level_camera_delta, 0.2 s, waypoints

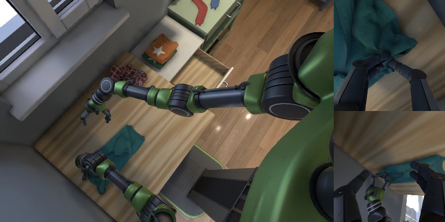R -326 1016 246, -19 88 -43, 90 33 29, 90, tips 0 -54 146, 12 53 146, -12 53 146. L -362 1125 45, -7 100 -2, -100 -7 6, 0, tips 0 5 141, 12 -8 144, -12 -8 144. Base. Camera 1918, 3 96 28, 100 -3 0

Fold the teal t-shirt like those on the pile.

R501500500502501500501t500500500i500500500m500500500 L500501500500500499510t500515504i500489502m500489502 B499500500
